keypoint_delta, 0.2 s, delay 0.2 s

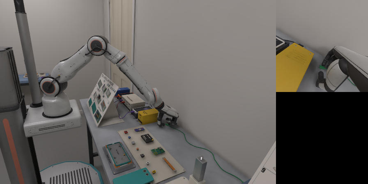R 219 591 983, 2 100 7, 93 -4 36, 13, tips 24 42 155, 25 91 157, 9 62 106, -14 57 94, -30 56 84. Base. Camera 590, 1 33 94, 100 -4 0

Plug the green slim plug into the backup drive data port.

R498499503497501483503501492t500500500i500500500m500501500r500500499l500500500
